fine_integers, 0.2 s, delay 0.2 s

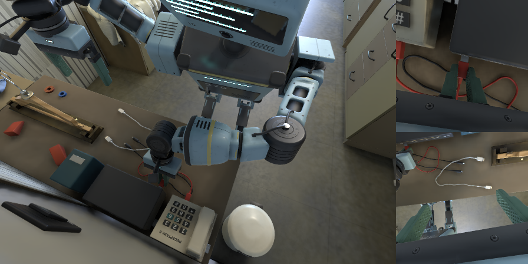R 417 -332 350, 0 0 -100, 0 -100 0, 110. L 545 -127 39, 35 -3 -94, -9 -100 0, 15. Base. Camera 675 51 669, -49 -16 -86, -30 95 -1
41721,-33159,35004,31413,-1,30,11000,54461,-12720,3877,30756,-1420,5510,1485,0,0,0

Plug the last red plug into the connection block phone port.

41818,-33195,34957,31417,-1,16,11000,56115,-12887,3796,30706,-1400,5607,0,0,0,0
